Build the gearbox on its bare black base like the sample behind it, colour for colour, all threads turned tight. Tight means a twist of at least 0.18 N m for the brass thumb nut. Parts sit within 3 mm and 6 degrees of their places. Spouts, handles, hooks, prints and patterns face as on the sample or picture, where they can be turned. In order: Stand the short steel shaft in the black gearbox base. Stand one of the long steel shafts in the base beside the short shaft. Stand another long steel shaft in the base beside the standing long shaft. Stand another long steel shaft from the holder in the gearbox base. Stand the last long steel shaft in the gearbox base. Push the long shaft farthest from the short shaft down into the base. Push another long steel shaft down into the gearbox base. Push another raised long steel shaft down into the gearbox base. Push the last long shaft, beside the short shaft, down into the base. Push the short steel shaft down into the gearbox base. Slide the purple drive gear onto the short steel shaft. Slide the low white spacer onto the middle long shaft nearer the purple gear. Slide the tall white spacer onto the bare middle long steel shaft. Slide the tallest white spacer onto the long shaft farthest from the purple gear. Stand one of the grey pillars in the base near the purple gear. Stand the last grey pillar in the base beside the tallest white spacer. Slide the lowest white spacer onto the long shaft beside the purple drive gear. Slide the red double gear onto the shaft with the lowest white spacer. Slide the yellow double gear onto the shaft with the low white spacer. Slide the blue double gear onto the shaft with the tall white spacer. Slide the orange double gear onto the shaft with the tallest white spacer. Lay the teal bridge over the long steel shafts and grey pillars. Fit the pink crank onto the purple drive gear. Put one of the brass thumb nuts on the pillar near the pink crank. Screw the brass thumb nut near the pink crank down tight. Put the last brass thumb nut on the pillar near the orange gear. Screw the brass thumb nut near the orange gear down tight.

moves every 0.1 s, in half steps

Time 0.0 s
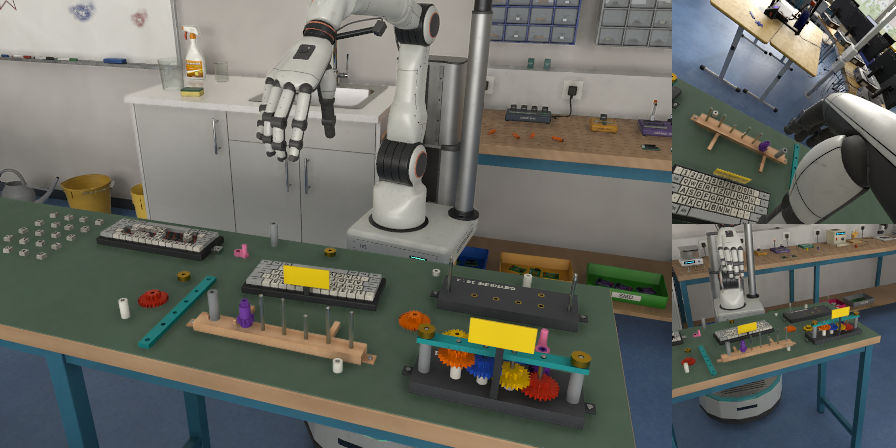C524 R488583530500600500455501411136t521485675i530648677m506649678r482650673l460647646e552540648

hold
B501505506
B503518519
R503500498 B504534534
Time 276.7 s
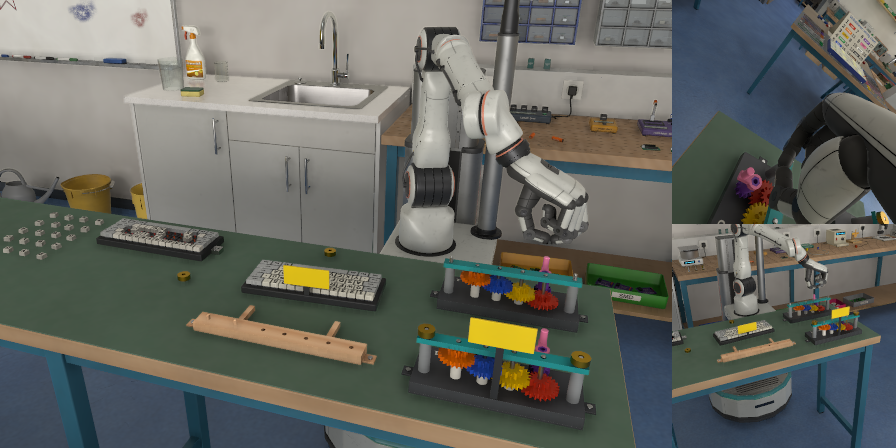C524 R605630510503600495593495463000t524556654i527575656m509563594r486560583l469558575e563552623

Rt501510495i501491495m500500502l501499501
Rt502513493i502488493m500500497r499501498l501501498
R493496504t502509495i502492495m500500497l500501498
R478484513500504500500t500499498i499501498m500499501r500499501l501500501
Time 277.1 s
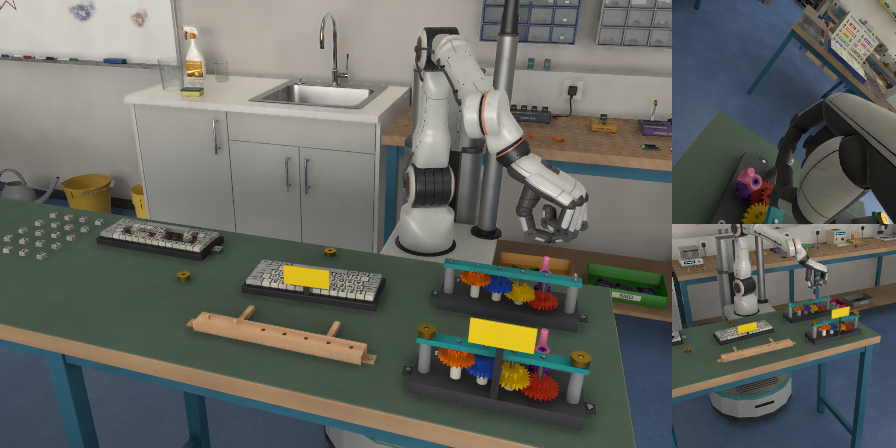C524 R605630510503600495593495463000t525558652i532572655m509563593r486560583l469558575e563552623

R456480524500506500500t499484501i495517501m500500508r500501505l500499502
R431492536500510500500t499478501i495524502m500500509r500500507l501497505
R414512547503512501500t499480502i496522502m500500509r500500505l501497505
R405522551503514501500t499490502i497511501r500499503l501498504
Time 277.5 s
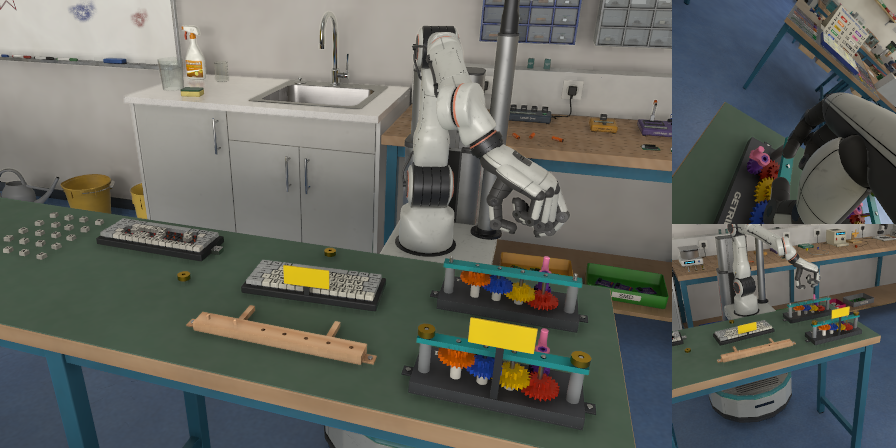C524 R594628515503600495590495457016t524540653i526593656m509562602r486560589l470556579e563552633

R402526551503514501500t500497501i499503500r500499502l500500503
R402526551503514501500t500500501r500499502
R403526552504514503500t500501500i500499500r500499502l500501502
R403526552504514503500r500499502
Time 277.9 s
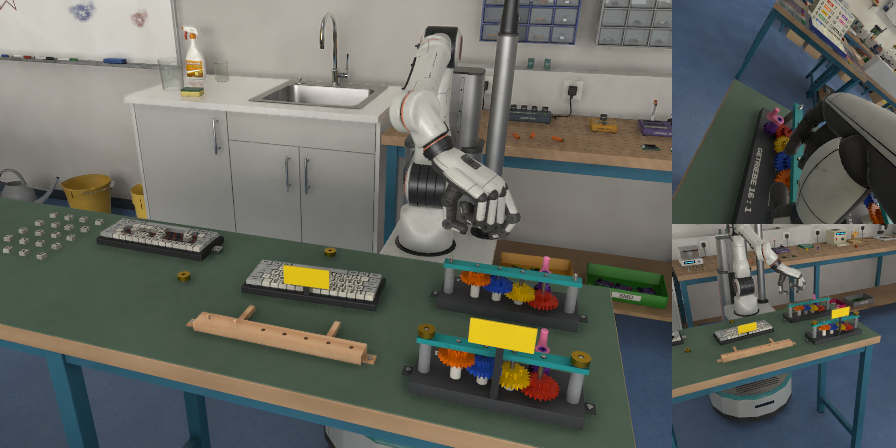C524 R570634528504600494584494447024t523535655i524599656m509562605r486558592l469555583e568554642

R404526550505512502500i500499500l501500501
R402528551505514502500
R402528551504514504500t501501500i500499500
R402526551504512504500
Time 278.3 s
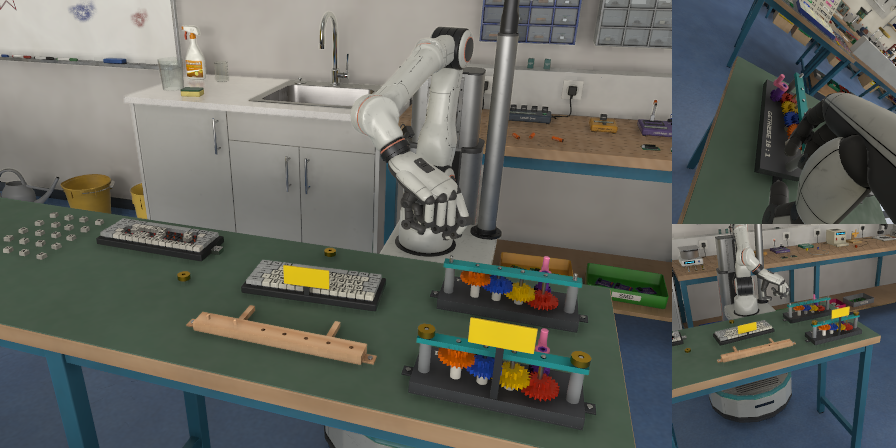C524 R550640539503600495578494438023t523535655i524597656m509562605r486557594l470555584e574554643

R402526551505512502500t500501500
R402528551505514502500
R404528550505514502500
R404526550505514502500
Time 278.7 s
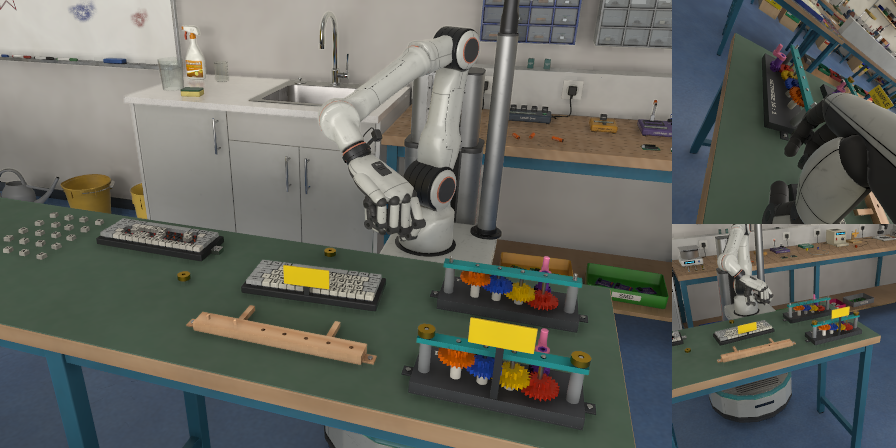C524 R529646550504600496571494430022t524536655i524597656m509562605r486557594l470555584e575553636

R402526551504514504500
R401526551504514504500
R406528549504512503500
R411530546504512503500
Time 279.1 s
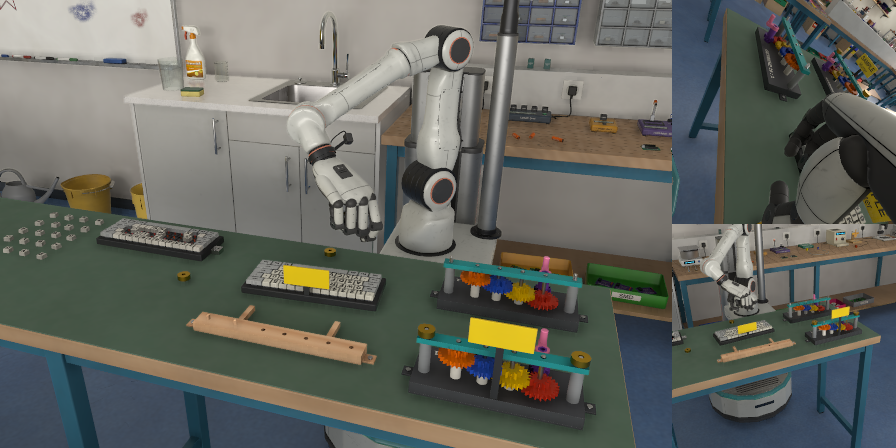C524 R508651561503600496564495423022t524536655i524597656m509562605r486557594l470555584e568552628

R424534540505510502500
R446536527504506503500
R470534515504504503500
R487520506
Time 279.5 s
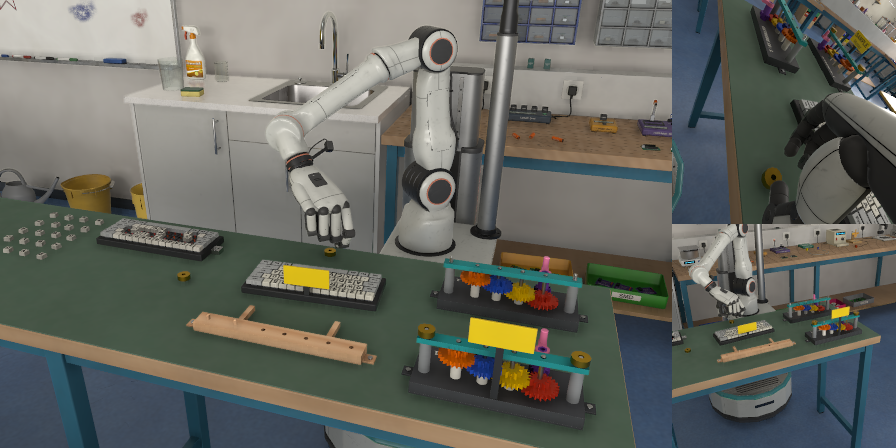C524 R496659567504600498559496419022t524536655i524597656m509562605r486557594l470555584e558552624

hold
hold
hold
hold
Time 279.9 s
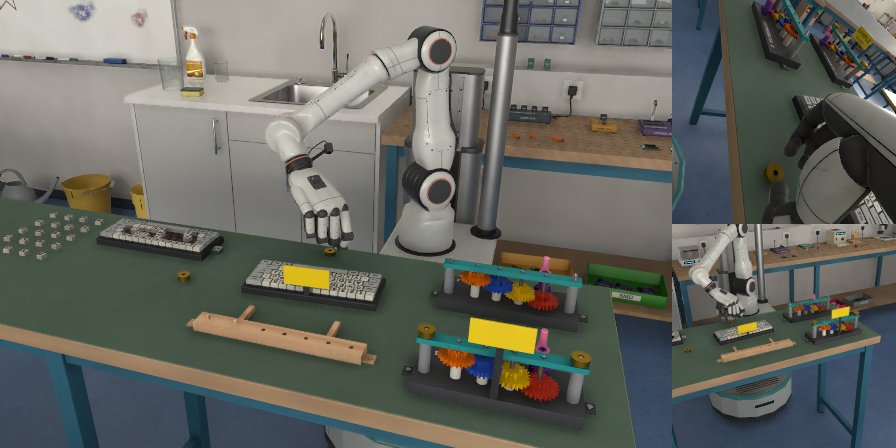C524 R495660567502600498559497419022t524536655i524597656m509562605r486557594l470555584e558552624

hold
R502500499
hold
hold
R500514500
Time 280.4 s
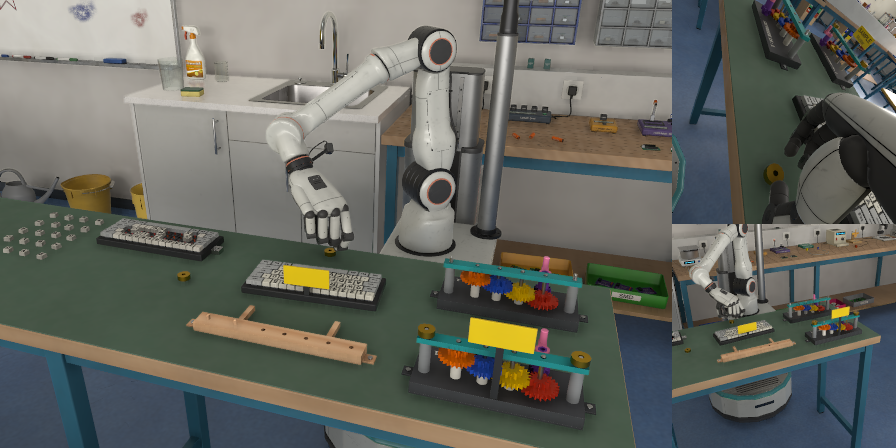C524 R495660567502600498559497419022t524536655i524597656m509562605r486557594l470555584e558552624

R502528499497500499500
R502532499
R500524500
R500512500
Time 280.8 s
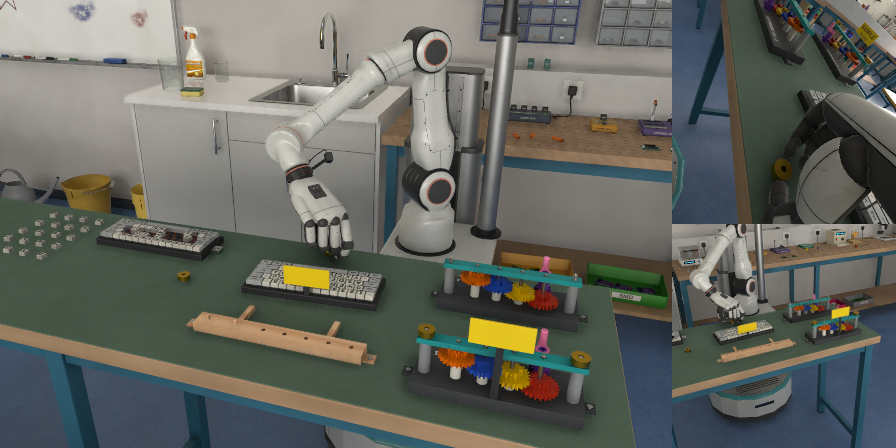C524 R496666567503600497559496419022t524536655i524597656m509562605r486557594l470555584e555552623

hold
hold
Rt500502500i500497500
Rt501505500i500495500
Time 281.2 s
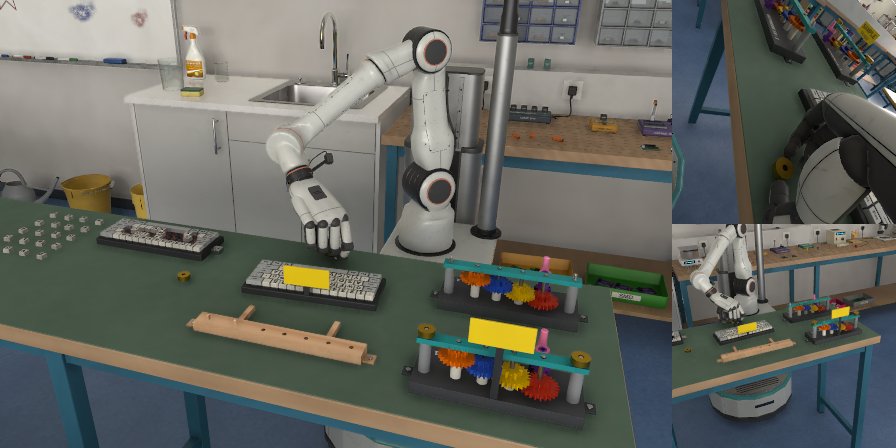C524 R496666567503600497559496419021t524536654i524596656m509562605r486557594l470555584e555552623

hold
Ri501495500
Rt500502500i501495500
Ri501495500
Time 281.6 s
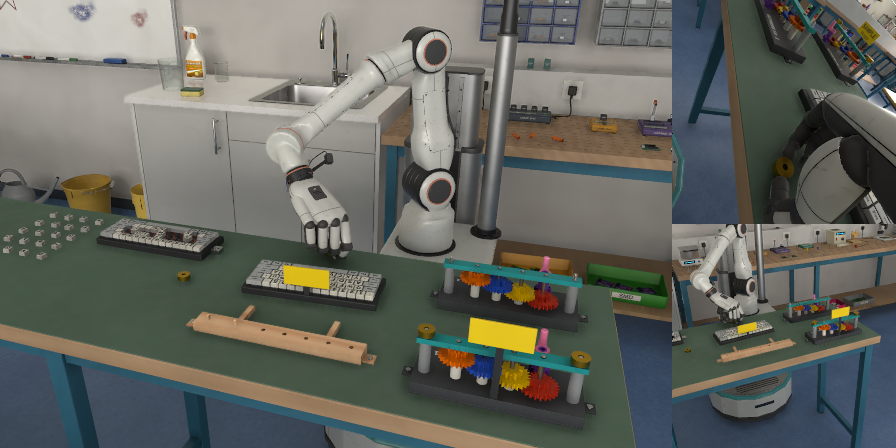C524 R496666567503600497559496419012t524542654i525589657m509562605r486557594l470555584e555552623

Rt500502500i500495500
Rt500499500i500499500
Rt500502499i500497498m500500498r500500499l500501499
Rt501507497i501494496m500499495r500500496l501500496
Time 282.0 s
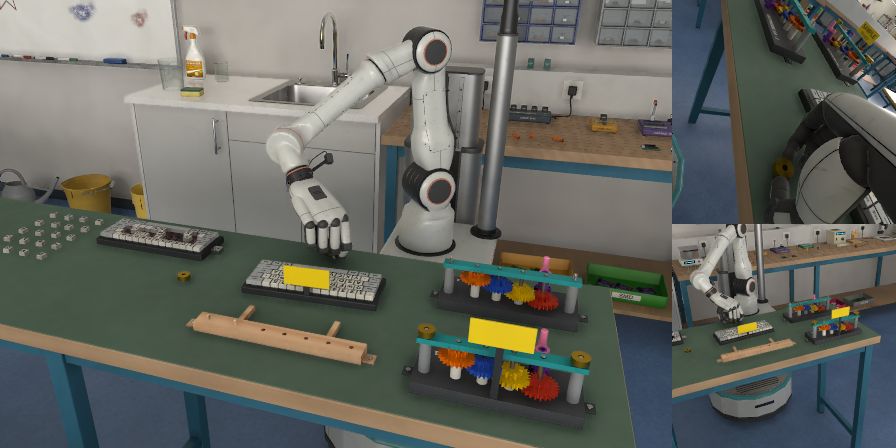C524 R496666567503600497559496419011t524542654i525587656m509562604r486557593l470556584e555552623

Rt501509497i501492496l501501496
Rm500500495r500500496l501501496
Rt501509497i502491497m500500495r500500496l501501496
Rm500500496r500500496
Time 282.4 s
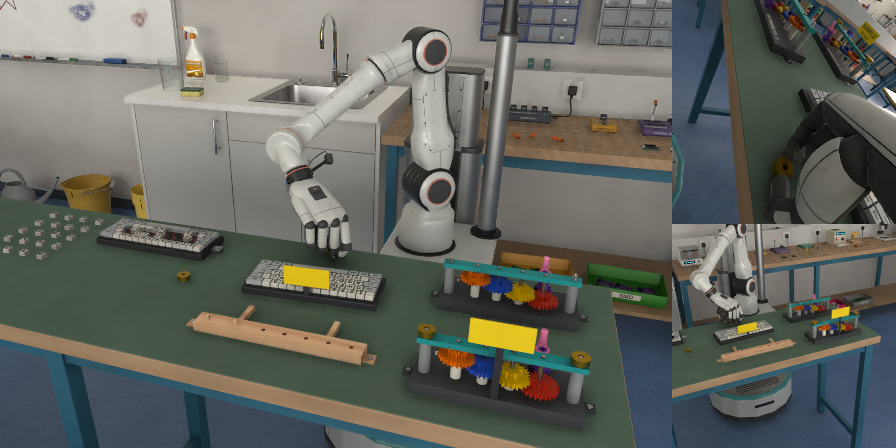C524 R496666567503600497559496419009t524543654i526586656m509561597r486557587l470557578e555552623

Rt501509497m500500496r500501496l500501497
Rm500500496r500501496l500501497
R501496502m500500496r499501496l500501497
Rm500501496r499501496l500501497
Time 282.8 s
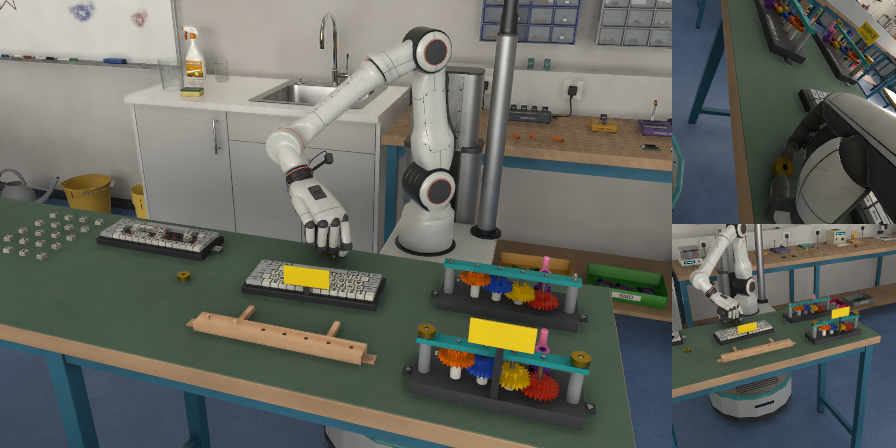C524 R496666567503600497559496419009t524543654i526586656m509561592r486558582l470558574e555552623

R500498500
Rm500502498r500502498l500501498
hold
hold
R502490499
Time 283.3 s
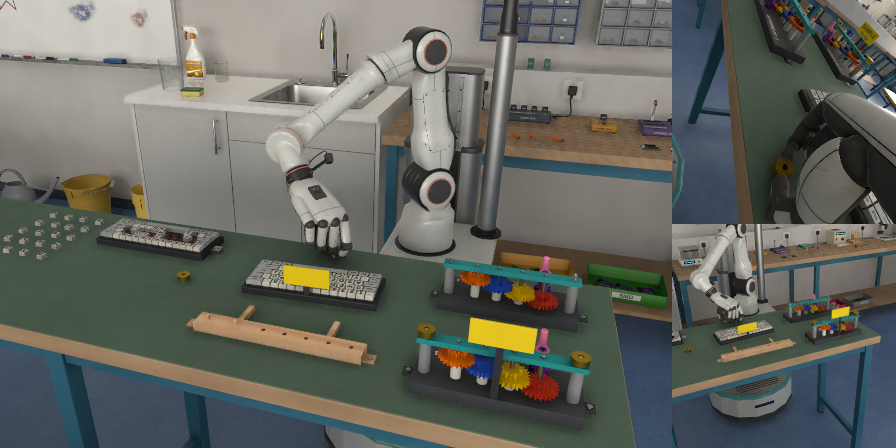C524 R496666567503600497559496419010t524543654i526586656m509563589r486560580l469559572e555552623

R504480498
R514470493500494500500
R529464486500488500500
R550464471500480500500
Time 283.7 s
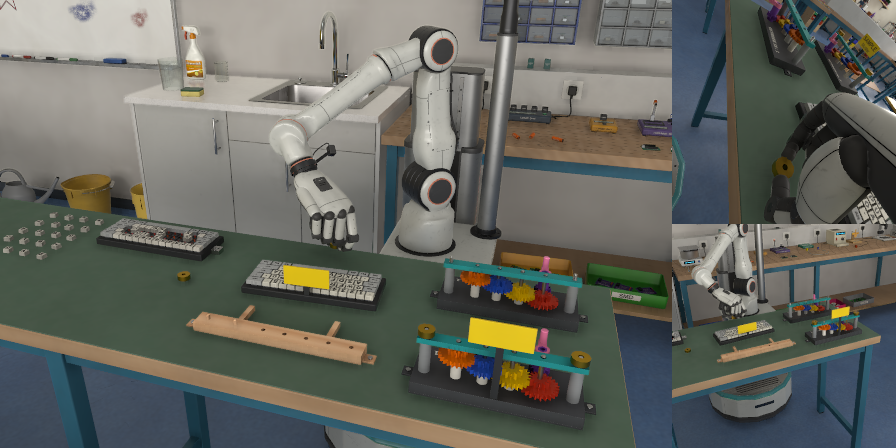C524 R500659564502600497564496423010t524543654i526586656m509563589r486560580l469559572e559552624

R571468458500472500500
R582472450502466499500
R586472448501464497500
R590472447499464498500
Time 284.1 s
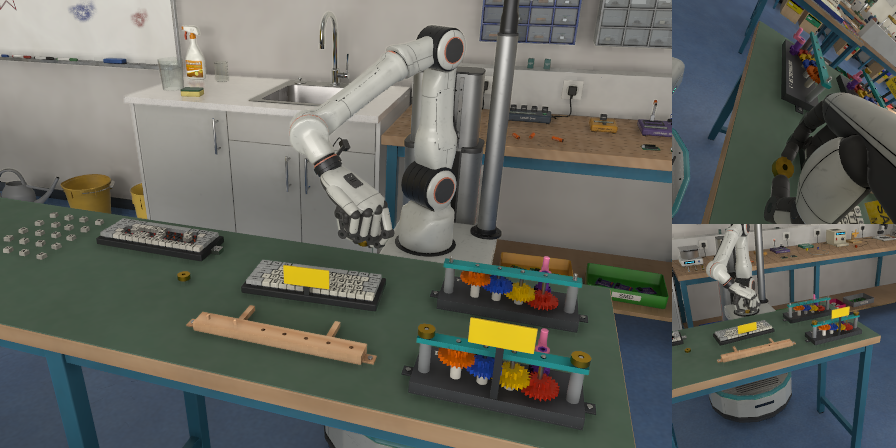C524 R518653553502600499581498442010t524543654i526586656m509563589r486560580l469559572e564552626

R591474449499464498500
R589476449498464496500
R590474447498464496500
R590474447498464496500
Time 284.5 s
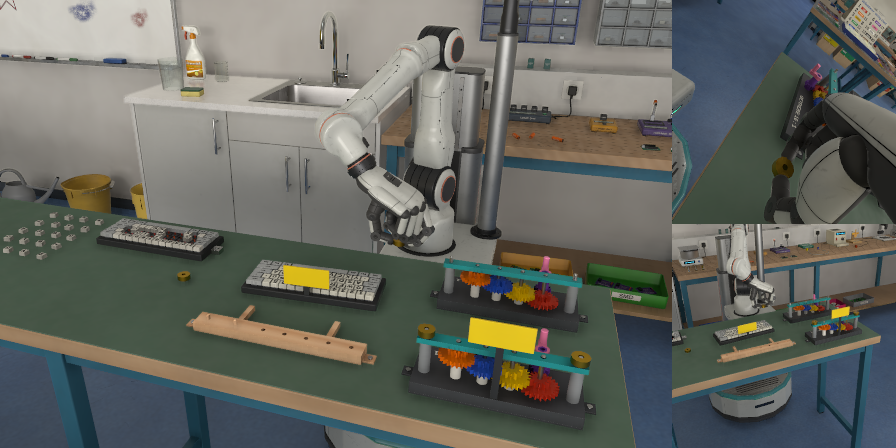C524 R537647542501600500594499466010t524543654i526586656m509563589r486560580l469559572e564552627

R590474447498464496500
R590474447498464496500
R588474448500464496500
R590474447500464496500
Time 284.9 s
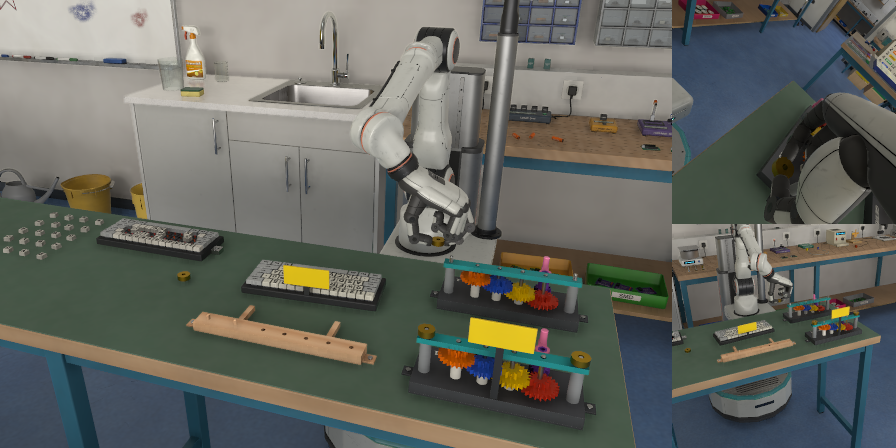C524 R557642531502600502600498493010t524543654i526586656m509563589r486560580l469559572e561552621

R588474448498464496500
R590474447498464496500
R590474447498464496500
R590474447498464496500
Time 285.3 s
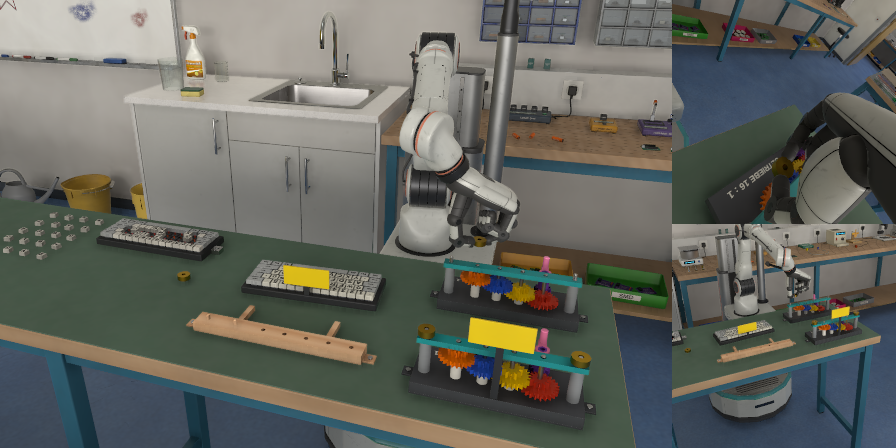C524 R577636519502600502598498521010t524543654i526586656m509563589r486560580l469559572e559553609

R588474448498464496500
R588474448498464496500
R589474449499464498500
R589474449499464498500
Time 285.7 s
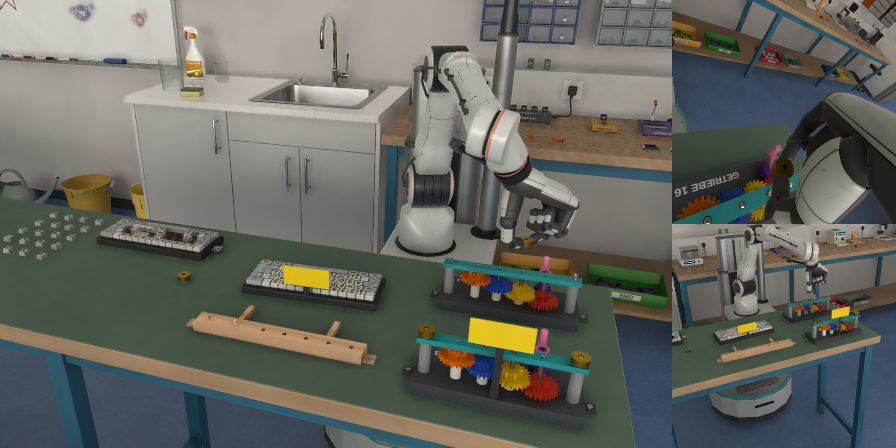C524 R596631508501600503588498547010t524543654i526586656m509563589r486560580l469559572e563558592

R585476451499466498500
R582486453499468498500
R573500457499470498500
R550516471499478498500
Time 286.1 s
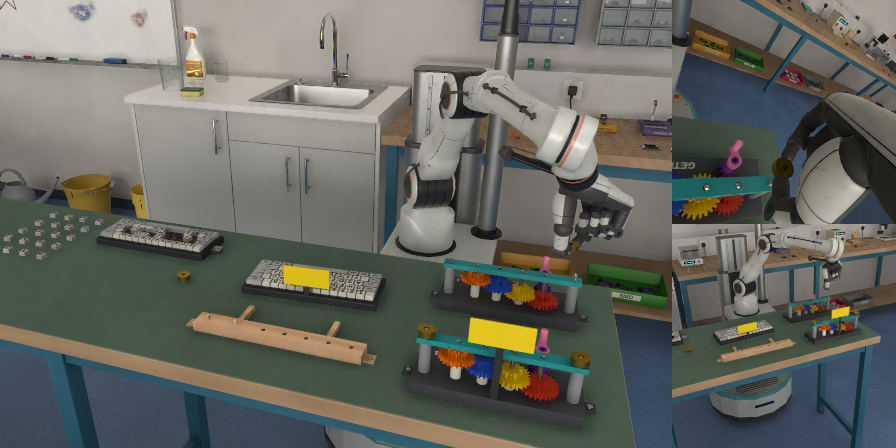C524 R614629498501600503574497567010t524543654i526586656m509563589r486560580l469559572e571569573

R526528485499488498500
R506518495
R500506500t502510497r499501499
R498498501
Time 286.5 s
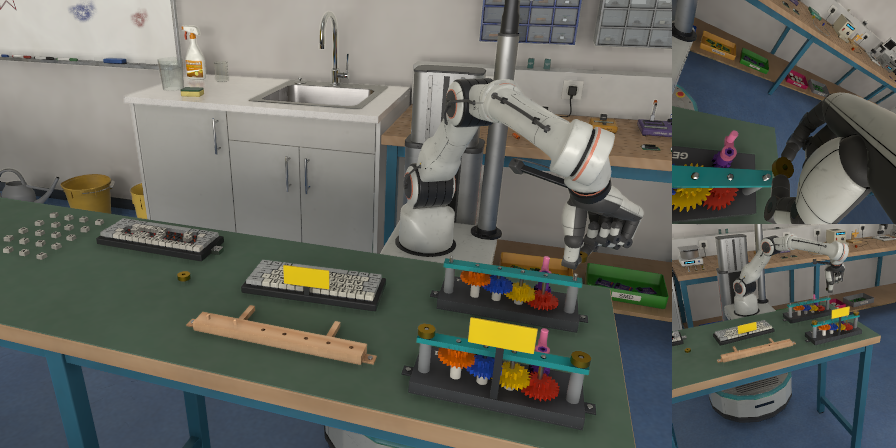C524 R616633496502600503572497569010t525543654i526586656m509563589r486561579l469559572e574573569

hold
R499500503
R497512504
R497526504502500499500
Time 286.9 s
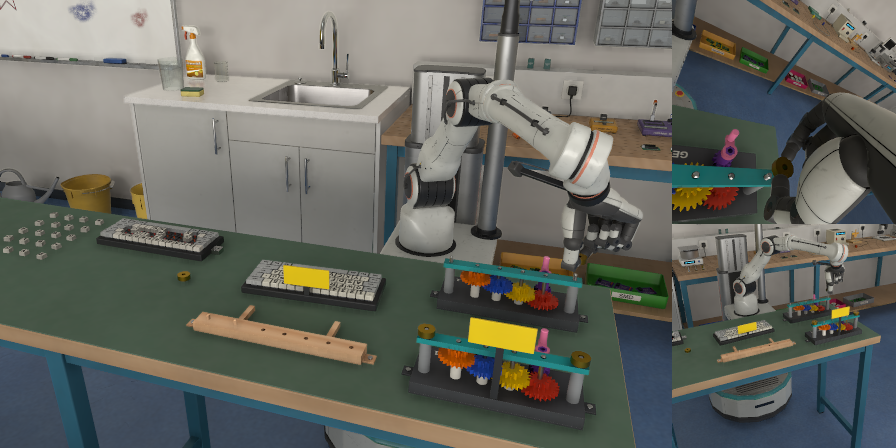C524 R616635496502600503572497569010t525544654i526586656m509563589r485561579l469559572e573572569

R497528504
R499522503
R499510503
hold
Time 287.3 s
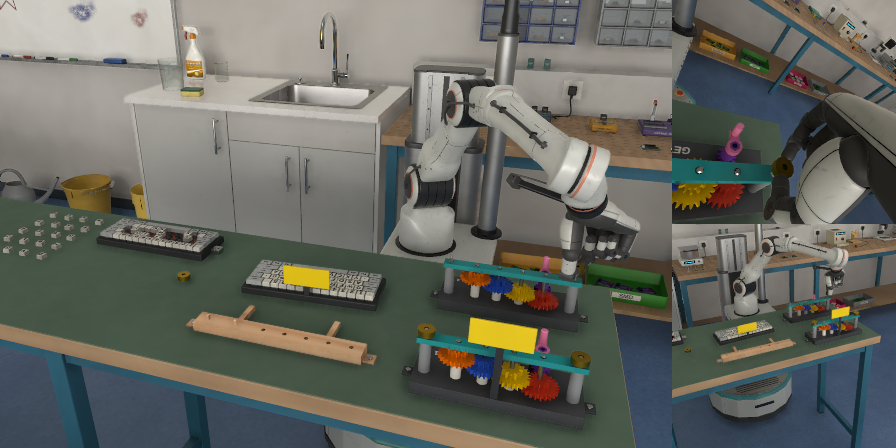C524 R616639496502600504572496569010t525544654i526586656m509563589r485561579l469559572e573573569

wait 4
R497496504
hold
hold
hold
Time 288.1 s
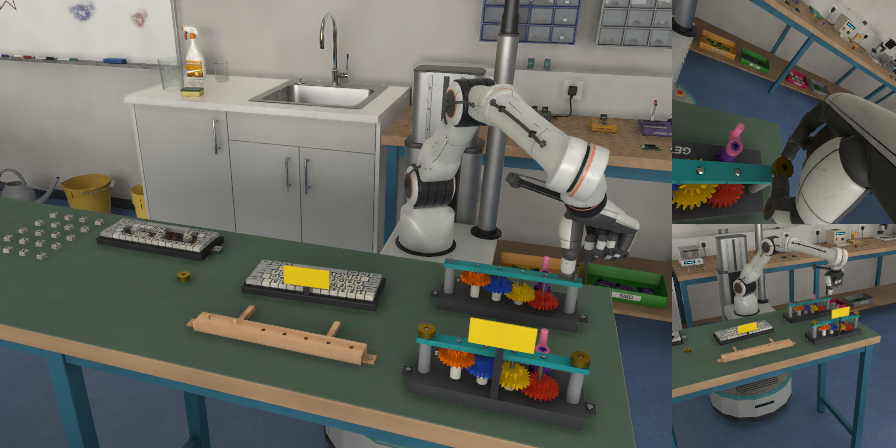C524 R616639497502600504572496569010t525544654i526586656m509563589r485561579l469559572e573573569

R499506503
R499512503
R499510503502500499500
hold
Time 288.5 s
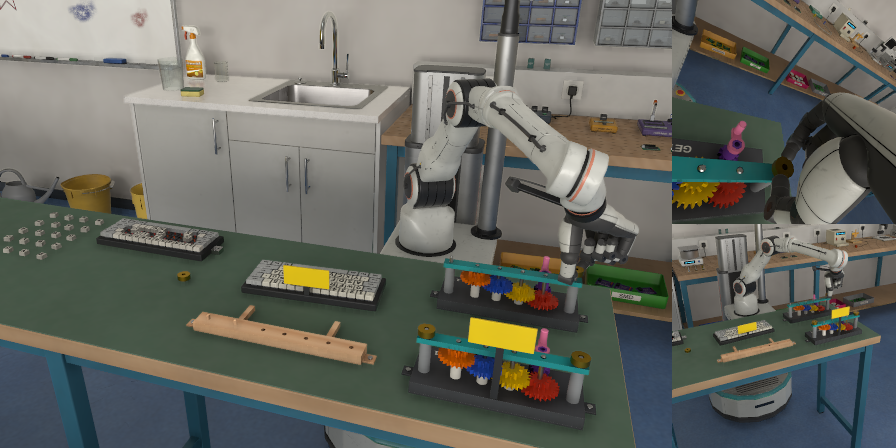C524 R616641497502600504572496569010t525544654i526586656m509563589r485561579l469559572e573573569

hold
hold
R499502503
R499506503
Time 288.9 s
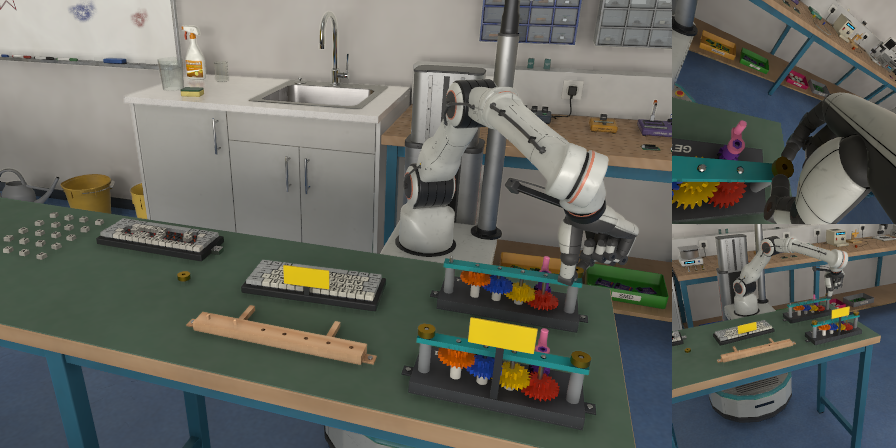C524 R616641497502600505572495569010t525544654i526586656m509563589r485561579l469559572e573573569

R499506503
hold
hold
hold
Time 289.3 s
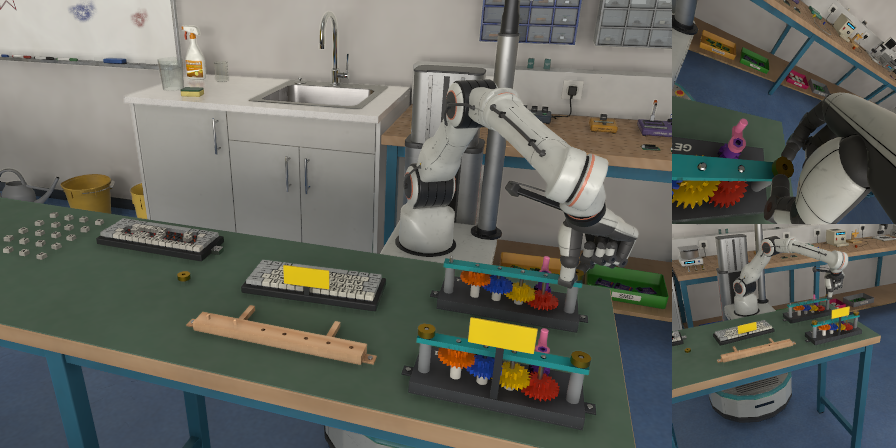C524 R616643497502600505572495569010t525544654i526586656m509563589r485561579l469559572e573573569

R497498504495514503500
R498498505491532504500
R496498504493556504500
R495498503496578502500
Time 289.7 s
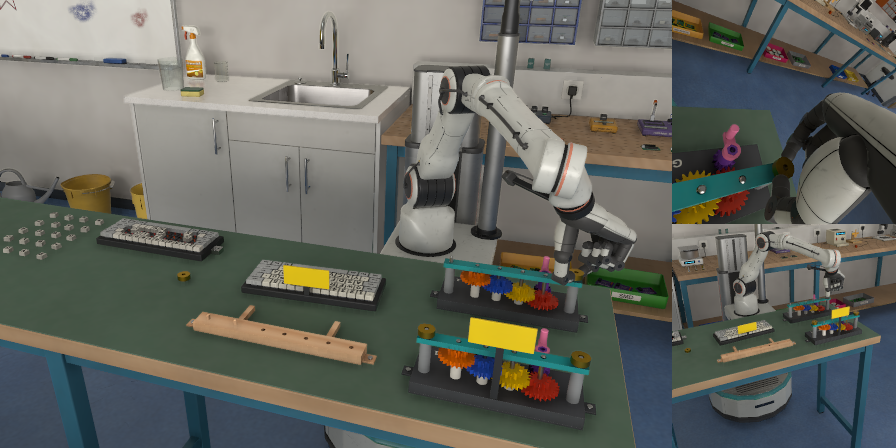C524 R616643496499600501590500544010t524544654i526586656m509563589r485561579l469559572e571567576

R495498503497590499500
R495498503496594497500
R496498504496590497500
R496498504496584497500
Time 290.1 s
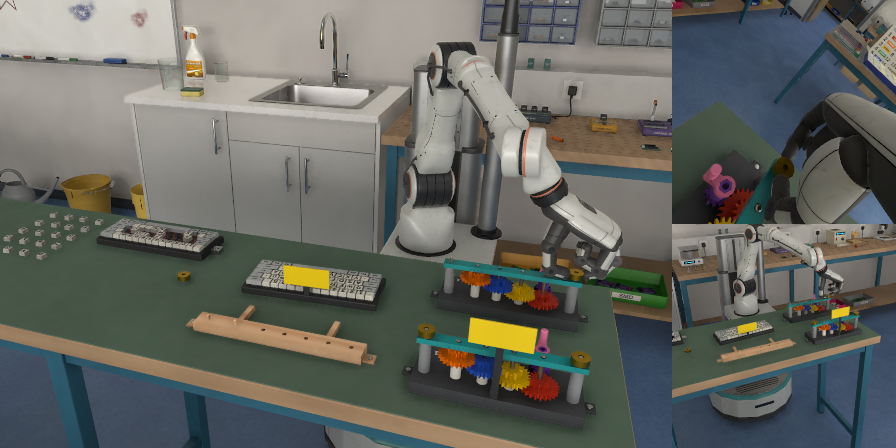C524 R615643496500600502597501477010t524544654i526586656m509563589r485561579l469559572e567557596

R496498504496578500500
R496498506496570500500
R496498506496560500500
R496498506496554500500
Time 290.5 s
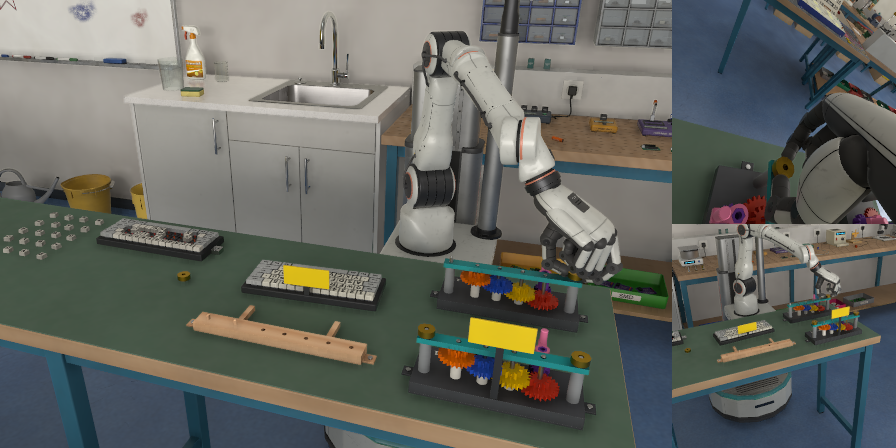C524 R614642496500600501574501433010t524544654i526586656m509563589r485561579l469559572e565553611

R496498506498554501500
R496498506498550501500
R498498505498544501500
R498498505498542501500
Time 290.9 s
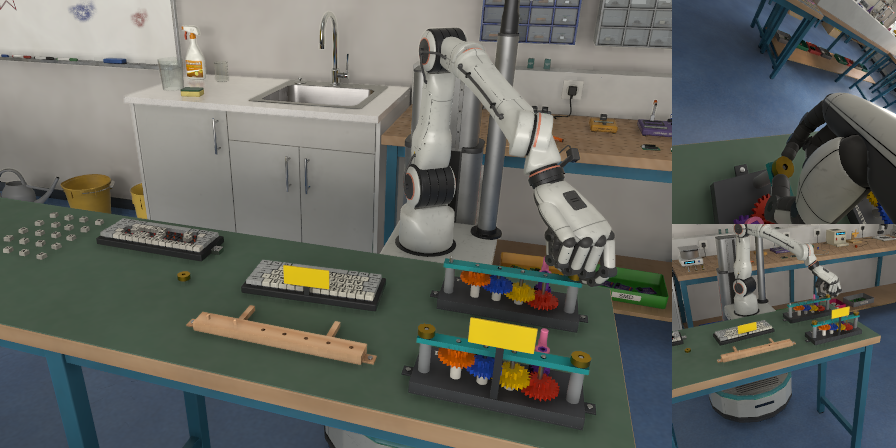C524 R614642496501600501546501411010t524544654i526587656m509563589r485561579l469559572e564552619

R498498505498544501500
R499500507498544501500t503509496i501491497
R499500507499544503500
R498498505501546502500
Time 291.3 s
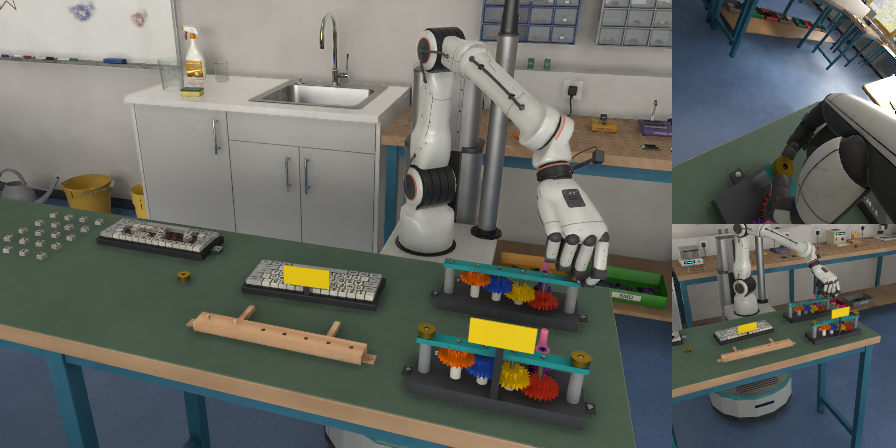C524 R614642497501600501513501401010t525544654i525587657m509563589r485561579l469559572e564552622

R500500504501548502500
R500500504499550503500
R500498504499560503500
R500498504501572502500
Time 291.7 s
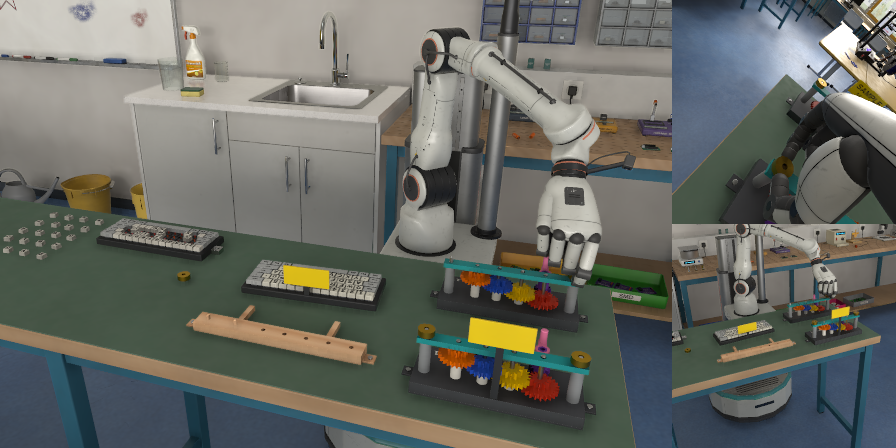C524 R614642497501600500471500404010t526544654i525587657m509563589r485561579l469559572e566552619

R500500504501582502500
R500500504501590502500
R500498504501594502500
R502498504503598501500
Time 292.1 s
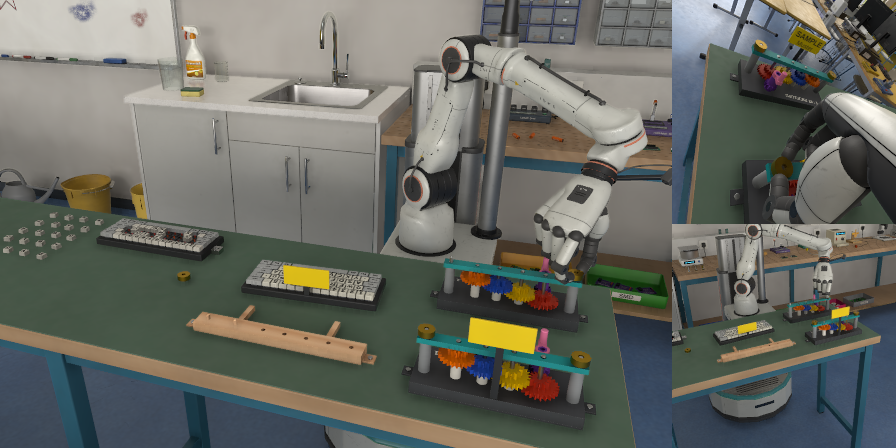C524 R614642498501600499418500443010t526544655i526586657m509563589r485561579l469559572e576555606

R502500504503598501500
R502500504503596501500
R501498502504594500500
R501498502504590500500
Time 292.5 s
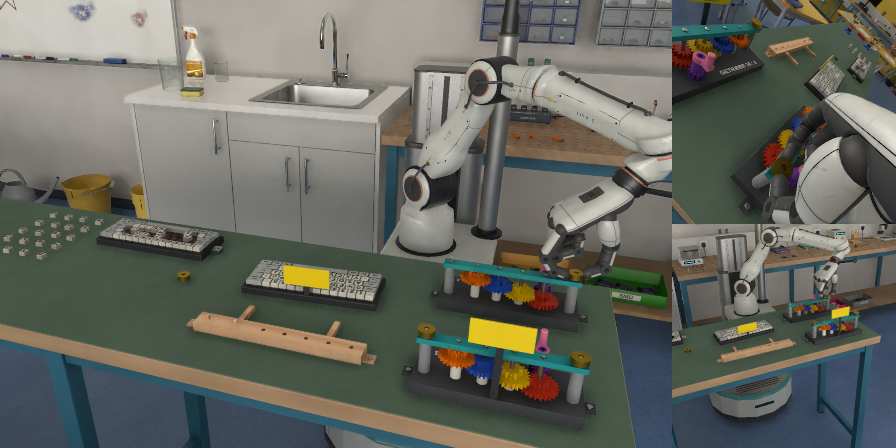C524 R614642498500600499401500512010t526543655i526586657m509563589r485561579l469559572e588564588

R503500501504584500500
R500500500502564499500
R500500500501532497500
hold
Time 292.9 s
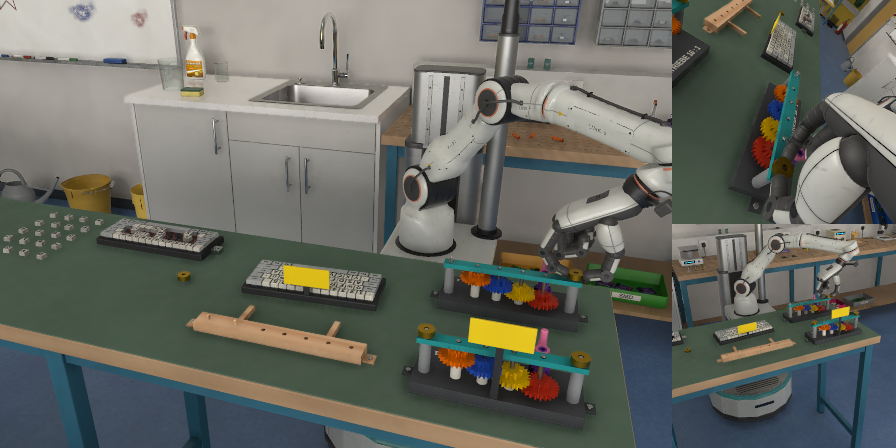C524 R615643498500600499412500548010t526543655i526586657m509563589r485561579l469559572e592573576

hold
R498498501500496500500t501508497i501494497
R496498502500492500500t500503499i500498499
R496498502500490500500t500499500i500501500
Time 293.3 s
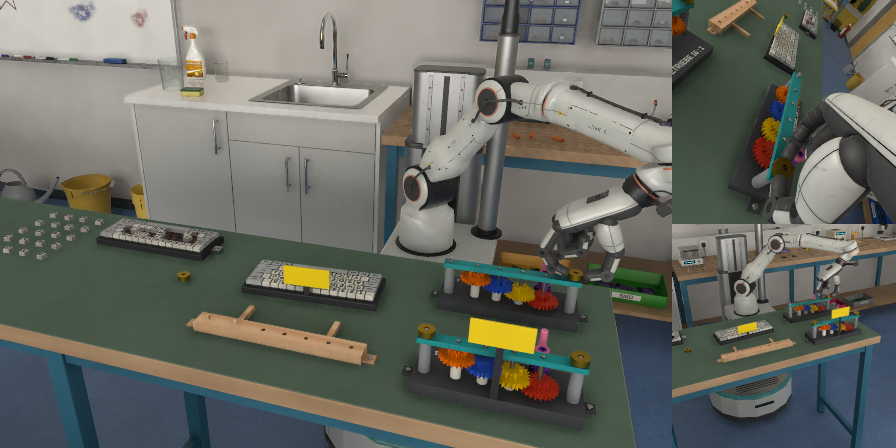C524 R615643498500600500410500544011t525542655i525586657m509563589r485561579l469559572e592572577

R496498502500486500500t500499500i500501500
R496498502500460500500t500499500i500502500
R496498502500432500500t500498500i500502500
R496498504500418500500t499496500i499506500m500499502r500499502l500499502
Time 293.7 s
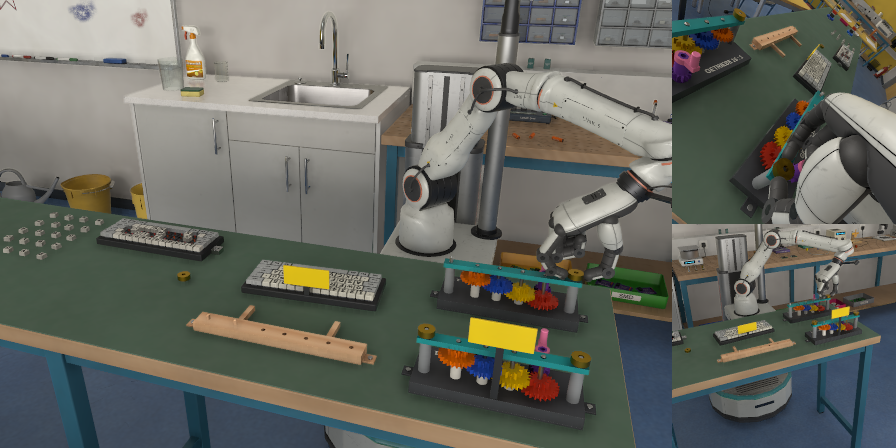C524 R614643498500600501400500508015t526540655i525589657m509563589r485561579l469559572e590567583

R497498504499410498500m500499508l501496504
R496496502497406499500m500499508r500498508l500499506
R496496502497402499500t499501500m499500509r500498506l501499504
R498496501497402499500t500502500m499500508l501499508
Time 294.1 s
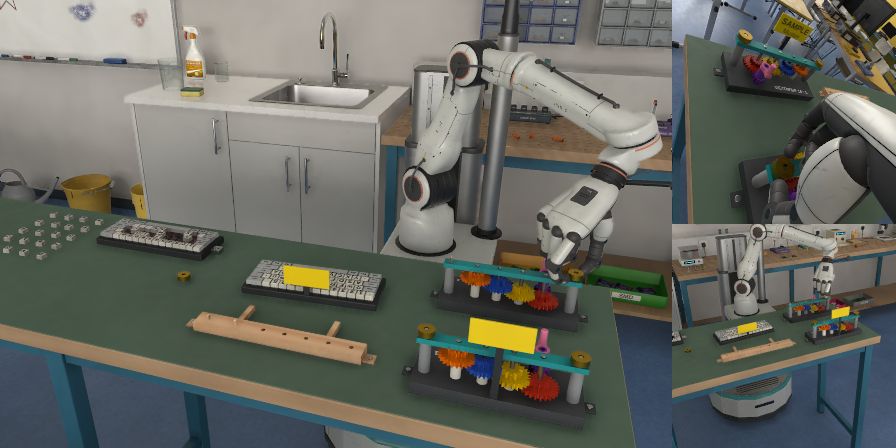C524 R614643498499600502420501441019t524538655i524594657m509562600r486558587l469557578e580557601

R497496499496402497500r501498505
R497496499496404497500m500500503l501499505
R498496501496416497500t500501500m500500502r500500503l501500502
R498496501496428497500r499500503
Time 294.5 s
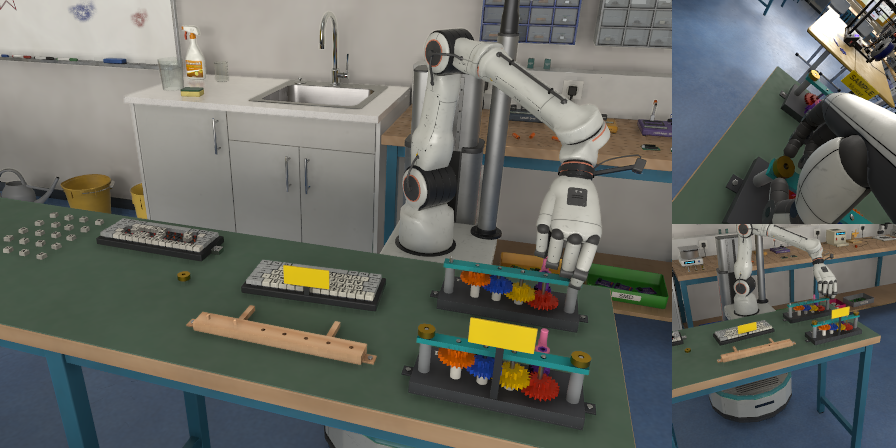C524 R614643497499600502475501403017t525539655i524594657m509562605r486557591l470555584e568552616

R498496501496434497500
R497496499496442497500r500501502
R497496499498452496500r500501501
R497498499499456498500
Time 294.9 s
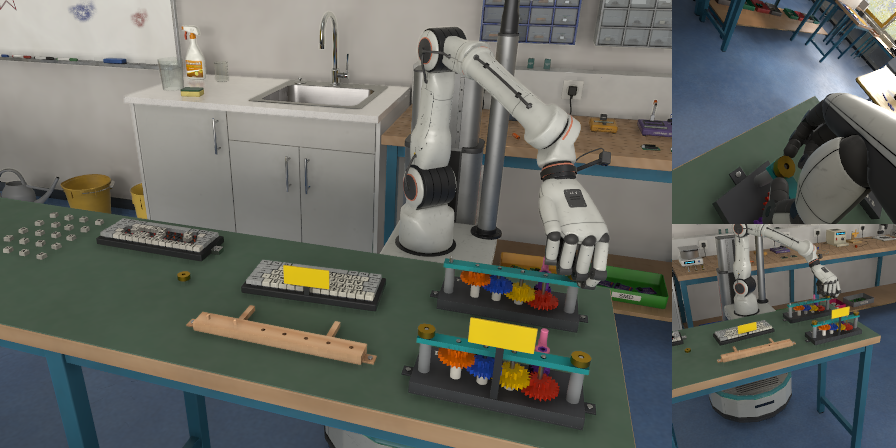C524 R614643497499600501516501401017t525540655i524594657m509562605r486557594l470555584e564552621

R497496499499456498500
R500496500499458498500
R500498500499458498500
R498498501499456498500
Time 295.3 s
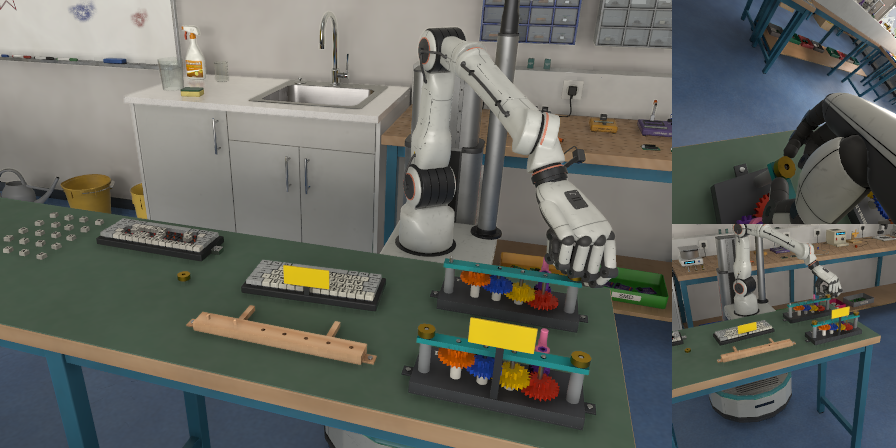C524 R614643497498600500548501412017t525540655i524594657m509562605r486557594l470555584e564552620

R497498499501456497500
R499498498501456497500
R502498499501452497500
R501498502501446497500
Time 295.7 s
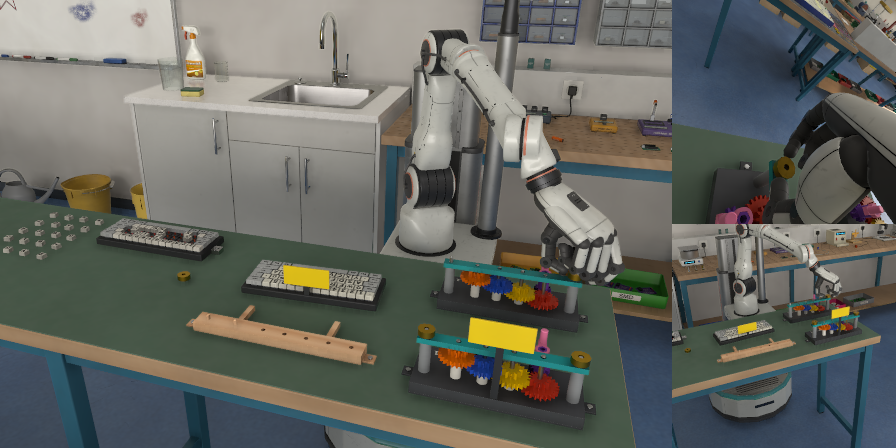C524 R614643496499600500575500434017t525540655i524594657m509562605r486557594l470555584e565553614

R500498500501442497500
R500498500502438499500
R501498502502430499500
R501498502502422499500
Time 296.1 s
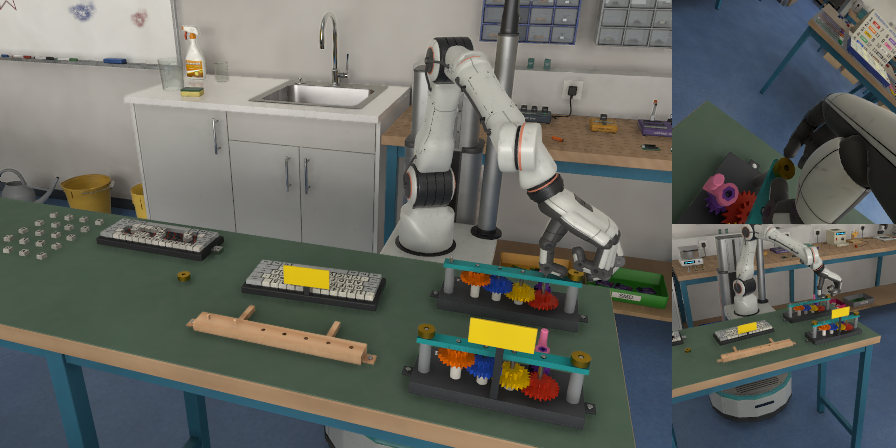C524 R615642496499600498598500479017t525540655i524594657m509562605r486557594l470555584e566555602

R501498502504414498500
R502500504504408500500
R502500504504408500500
R502500504504414500500
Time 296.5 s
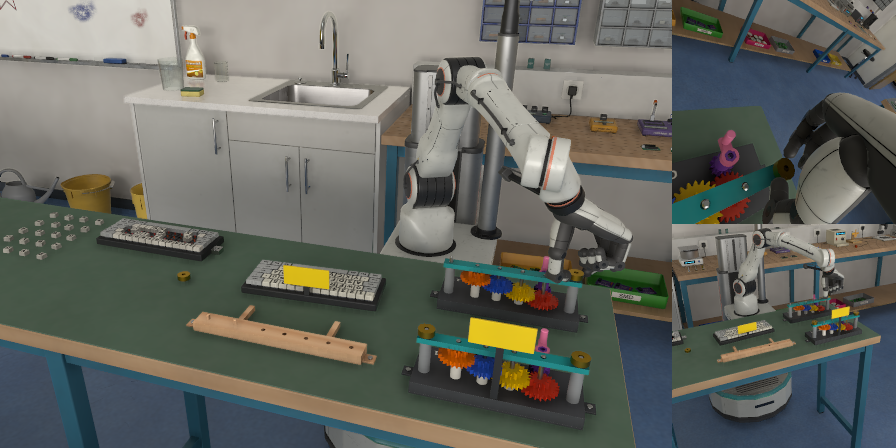C524 R615642497501600498589500546017t525540655i524594657m509562605r486557594l470555584e569563582

R502500504504424503500
R502500504504454503500
R502498504505484502500
hold
